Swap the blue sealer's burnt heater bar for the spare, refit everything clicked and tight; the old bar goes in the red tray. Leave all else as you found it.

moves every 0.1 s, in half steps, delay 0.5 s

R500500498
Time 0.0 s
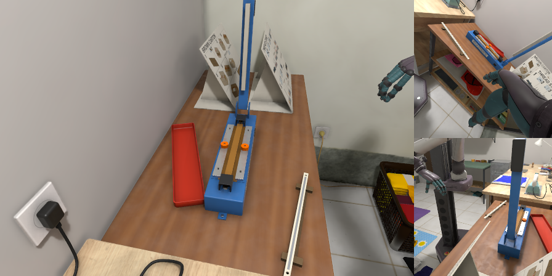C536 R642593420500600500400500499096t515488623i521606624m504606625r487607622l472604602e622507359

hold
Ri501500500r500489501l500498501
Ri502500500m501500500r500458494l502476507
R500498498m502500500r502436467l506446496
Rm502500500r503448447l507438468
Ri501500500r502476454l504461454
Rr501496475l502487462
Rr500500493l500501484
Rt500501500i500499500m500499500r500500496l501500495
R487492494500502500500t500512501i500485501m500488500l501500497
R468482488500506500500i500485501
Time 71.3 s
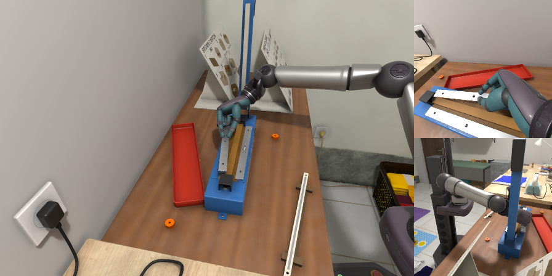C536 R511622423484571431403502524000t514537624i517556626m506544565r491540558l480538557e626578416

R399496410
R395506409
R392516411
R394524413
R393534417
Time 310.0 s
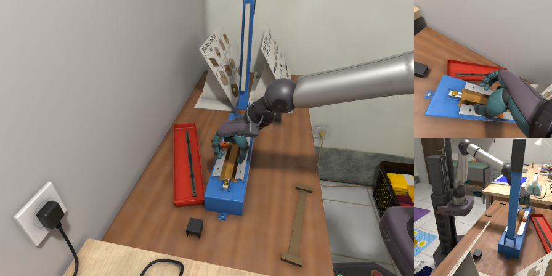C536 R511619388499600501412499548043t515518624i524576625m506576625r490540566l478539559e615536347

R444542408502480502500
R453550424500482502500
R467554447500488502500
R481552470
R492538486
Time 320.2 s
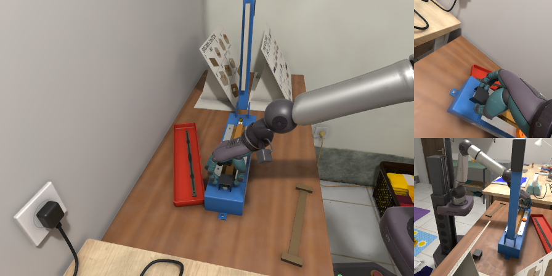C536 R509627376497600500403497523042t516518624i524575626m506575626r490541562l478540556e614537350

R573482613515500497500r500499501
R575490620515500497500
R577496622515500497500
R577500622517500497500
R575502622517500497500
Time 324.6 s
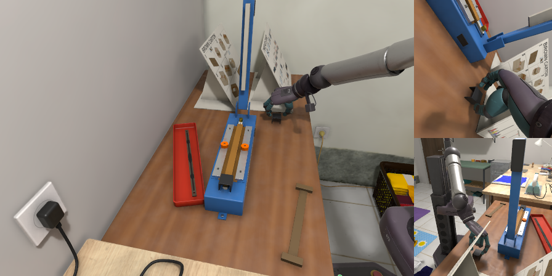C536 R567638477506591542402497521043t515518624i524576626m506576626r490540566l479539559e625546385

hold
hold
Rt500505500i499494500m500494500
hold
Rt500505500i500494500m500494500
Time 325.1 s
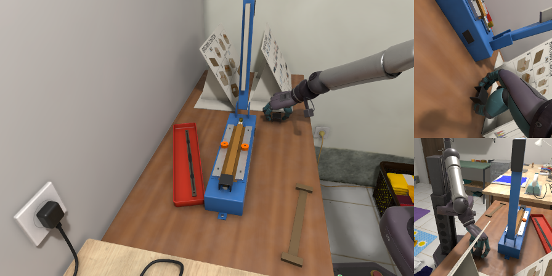C536 R567643478506591542402497521043t515518624i524576626m506576626r490540566l479539559e626548388

Rt500504500i500494500m500494500
Rt500501500i500494500m500494500
Rt500503499i500498499m500498499
Rt501513497i499496498m500495497r500500498l500501499
Rt502523494i499493497m500493496r500500497l501500497
Rt502524493i499490497m500490496
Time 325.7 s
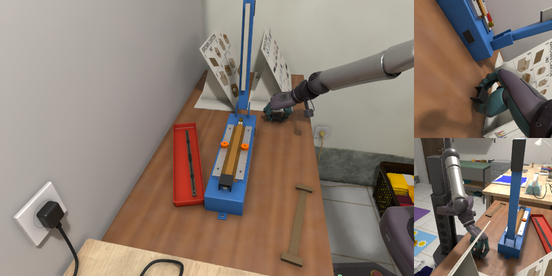C536 R567643477506591542402497521034t515522624i523571626m506571626r490540566l479539559e626548388

Rt502523494i499489498r500500497l501501497
Rt502522494m499489496r500500497l501501497
hold
Rr500500497l500500498
hold
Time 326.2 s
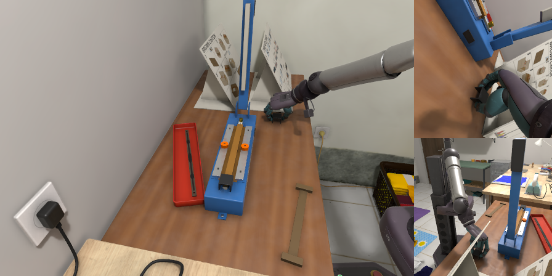C536 R567643478506591542402497521030t515523624i524568625m506568625r490540564l479539558e626548388

Rr500501497l500500498
R500486498
R501462496
R497432485r500501499l500501499
R490406468
R476398443
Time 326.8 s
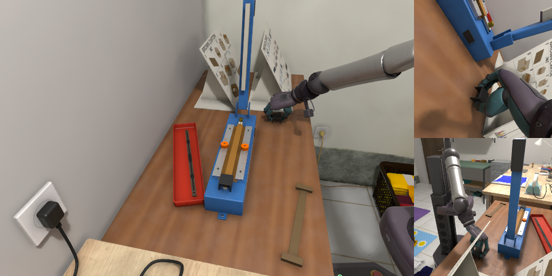C536 R567643477506591542402497521029t515524624i524568626m506568625r490540559l479540554e626548388

R462404420r499501499l500501499
R445422400
R433440392
R418460395
R401478407500500502500
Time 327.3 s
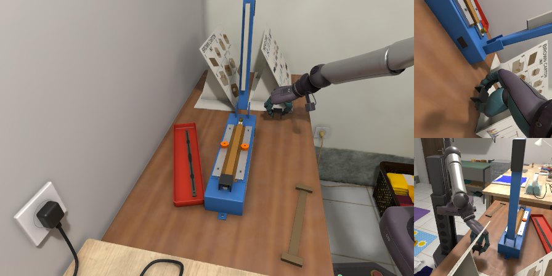C536 R566634476506591542402497520029t515524624i524568626m506568625r490541557l479541552e625544382

R388494433
R380506466
R389516498
R404520523
R434526528
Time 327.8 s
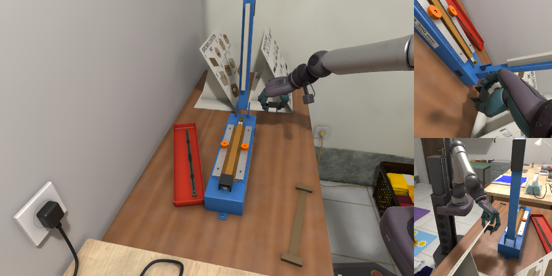C536 R554619457506591542402497521029t515524624i524568626m506568625r490542556l478542551e623538364

R466534520
R488532508
R498522502
hold
hold
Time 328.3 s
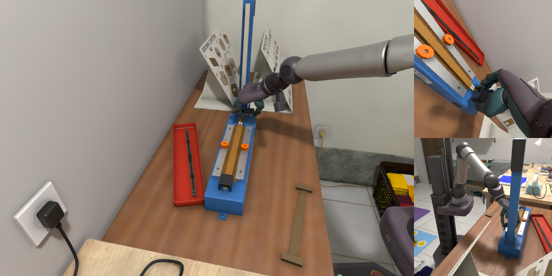C536 R531620450506591542402497521029t515524624i524568626m506568625r490542556l478542551e611540365

hold
hold
hold
hold
R504498499
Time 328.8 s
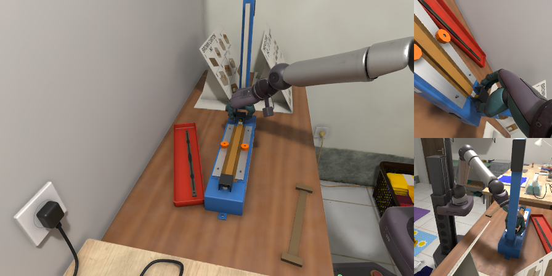C536 R527625453506591542402497520029t515524624i524568626m506568625r490542556l478542551e607543369

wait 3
R502498500
hold
hold
R502502500502502500500i498488497m500490497r500501499
R504504501
R504508501
R504508501500502500500
R502506498
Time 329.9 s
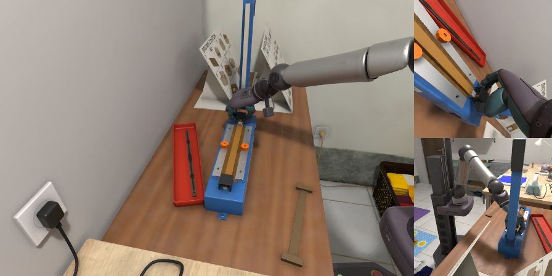C536 R527625453506591542402497520029t515524624i524568626m506568625r490542556l478542551e607543369

R502504498
hold
hold
hold
R500508498t503526492i499486496m499488496
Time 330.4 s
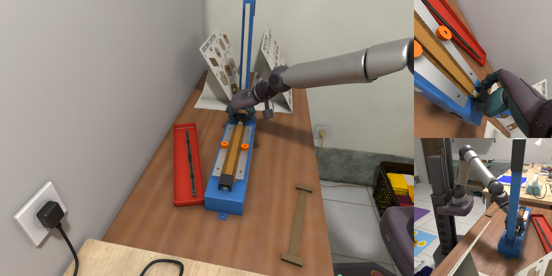C536 R527627453506590542402496522029t515524624i523568626m507568625r490543556l478542551e606544369

R500518498t503531489i498483495m499485495
R500522498t504532488i498483494m499485494
R502526498t505534488i498482494m499484494
hold
hold
Rt505534488i498483495m500483494
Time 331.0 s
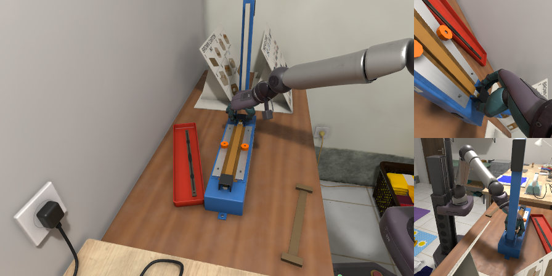C536 R527628453506590542403497522029t515524624i523568626m507568625r490543556l478542551e606544369

hold
hold
R502510500
R502500500
R502494500
R502490500
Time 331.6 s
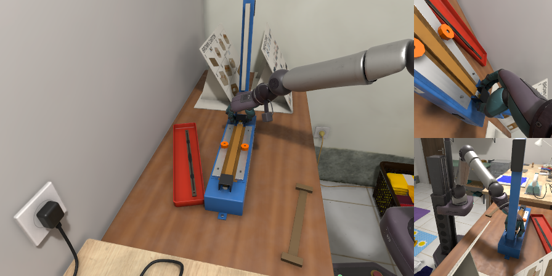C536 R527629453506590543403495522028t513524624i523567625m506568625r490543556l478542551e606544370

hold
hold
R502492498
hold
hold
R500494498t501518496i499491498m499491497
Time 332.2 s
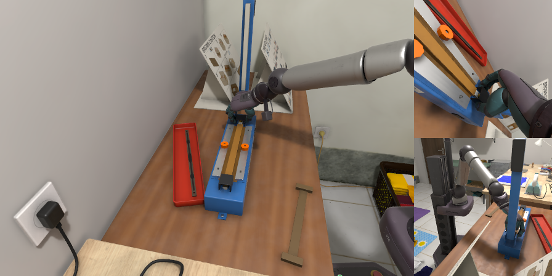C536 R527628453506590542403497522028t514524624i523567625m507568626r490543556l478542551e606544370

R500496498t500499500i500499500m500499500
Rt500498500i500502500m500502500
R502498498t500496500i500504500m500504500
Rt500495499i500508499m500508499r500499502l500499501
Ri500506500m500506500r500498506l501498505
Rt501498500m500503500r500499504l500499504
Rt501500500r500497504l501498504
Rt500501501r500499505l500499504
R502496498l501499504
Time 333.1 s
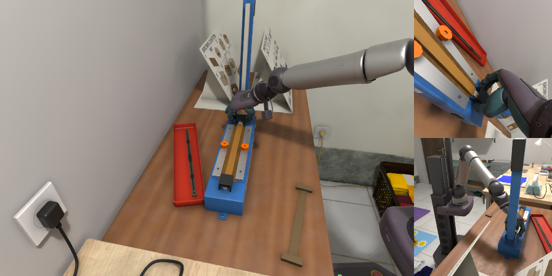C536 R527627453506590542403496522035t514520625i524570626m507571626r490543556l478542551e606544369

R502476498t500501500l500501503
R505452495498500502500r500500502l501500502
R516428479487500504500r500500501l500500501
R532414459475498505500
R545412445468498506500
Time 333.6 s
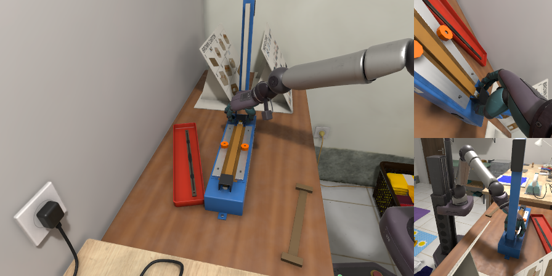C536 R527628453506590542403497522043t515518624i524576626m507575626r490540563l478539557e606544369

R552422440466498508500
R550450440470500507500
R546478448477500504500
R533494463
R520500481494500501500
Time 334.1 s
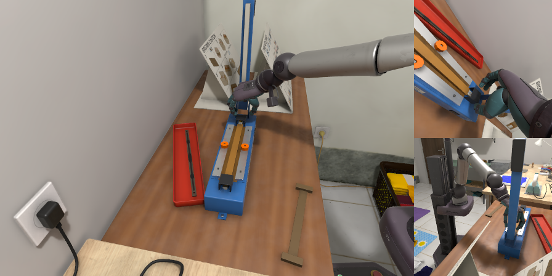C536 R530617449504594535402496522042t515519624i524576626m507575626r490540566l478539560e610541367

hold
hold
hold
hold
hold
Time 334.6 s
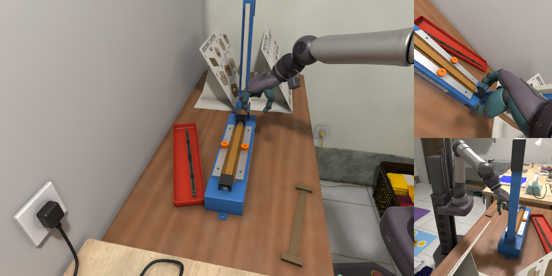C536 R538609438501598519403497522042t515519624i524576626m507575626r490540566l478539560e620537360

hold
hold
hold
hold
hold
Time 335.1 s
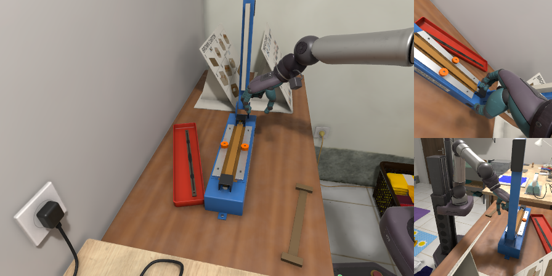C536 R539609438501598518403497522042t515519624i524576626m507575626r490540566l478539560e621537360

hold
hold
hold
hold
hold
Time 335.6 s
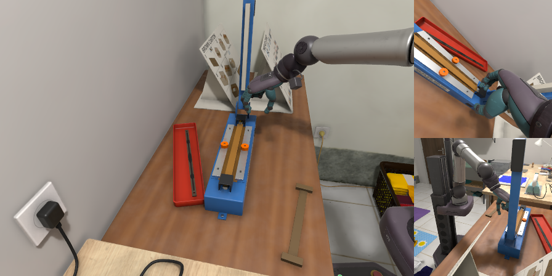C536 R539609438501598518403497522042t515519624i524576626m507575626r490540566l478539560e621537360

done
